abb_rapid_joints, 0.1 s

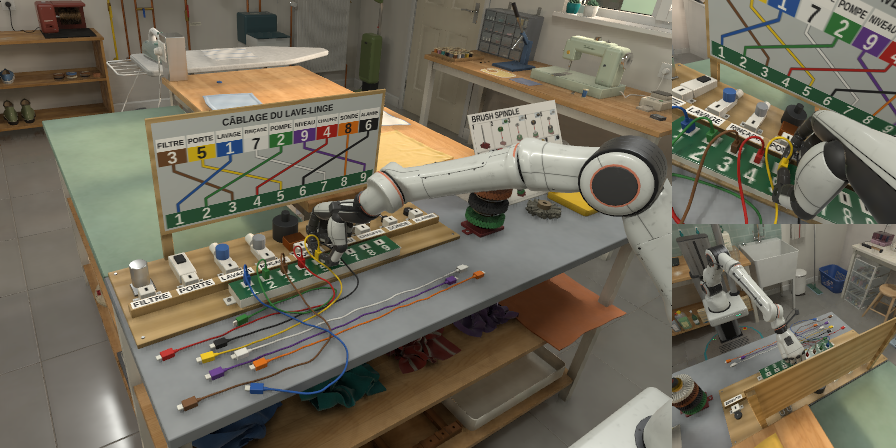R joints -18 38 80 -17 25 28, 805 270 42, 5 22 -97, 100 -6 3, 2, tips 23 50 154, 26 81 157, 9 64 89, -14 62 79, -31 59 72. Torso joints 401. Base. Camera -19 811 727, 70 -50 -51, -55 -83 6
MoveAbsJ [-18.4,38.2,79.7,-16.9,25.3,28.1], vmax, fine, tool0;
g_MoveTo 1.5;
Set_thumb [22.7,50.0,154.4];
Set_index [25.6,81.1,157.1];
Set_middle [9.1,64.5,88.8];
Set_ring [-14.5,61.5,78.9];
Set_little [-31.4,59.4,71.8];
Set_torso [400.9];
Set_base [0.0,0.0,0.0];

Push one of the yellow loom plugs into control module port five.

MoveAbsJ [-19.0,38.6,79.6,-21.3,26.2,33.0], vmax, fine, tool0;
g_MoveTo 0.0;
Set_thumb [28.1,75.6,141.4];
Set_index [31.0,56.2,142.0];
Set_middle [9.1,64.5,89.1];
Set_ring [-14.7,61.7,78.6];
Set_little [-30.7,59.2,72.0];
Set_base [0.0,0.1,0.0];
